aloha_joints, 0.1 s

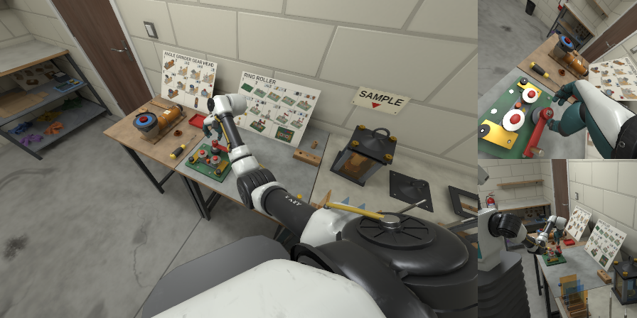R joints 42 -3 71 19 -83 -34, 628 -136 146, 0 1 -100, 78 63 0, 37, tips 15 21 124, 24 73 126, 6 73 125, -10 40 61, -22 41 55. Torso joints 456. Base. Head -22 52. Camera 63 -31 701, 57 -23 -79, -38 -93 0
[0.734, -0.058, 1.238, 0.336, -1.441, -0.600, 0.38, 0.015, 0.021, 0.124, 0.024, 0.073, 0.126, 0.006, 0.073, 0.125, -0.010, 0.040, 0.061, -0.022, 0.041, 0.055, 0.456, 0.000, 0.000, 0.000, -0.385, 0.908]

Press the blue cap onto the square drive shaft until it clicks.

[0.629, -0.060, 1.506, 0.283, -1.577, -0.492, 0.38, 0.015, 0.021, 0.124, 0.024, 0.072, 0.126, 0.006, 0.073, 0.125, -0.010, 0.040, 0.063, -0.021, 0.038, 0.058, 0.456, 0.000, 0.000, 0.000, -0.385, 0.908]
